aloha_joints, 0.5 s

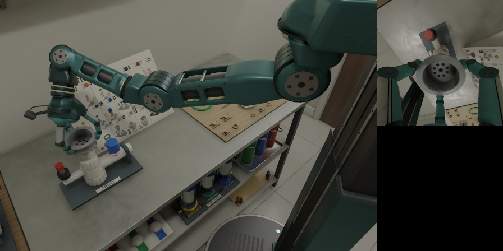R joints -1 66 46 43 -108 103, 658 85 215, -1 1 -100, 6 -100 -1, 83, tips 0 -49 151, 42 24 152, -45 26 152. Torso joints 654. Base. Camera 171 529 783, 21 -70 -68, -96 -27 -2
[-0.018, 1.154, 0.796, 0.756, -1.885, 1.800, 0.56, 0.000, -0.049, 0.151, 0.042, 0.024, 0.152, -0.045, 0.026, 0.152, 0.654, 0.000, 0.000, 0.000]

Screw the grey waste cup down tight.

[-0.020, 1.120, 0.896, 0.746, -1.878, 1.900, 0.44, 0.000, -0.017, 0.143, 0.006, 0.003, 0.138, -0.007, 0.002, 0.139, 0.655, 0.000, 0.000, 0.000]
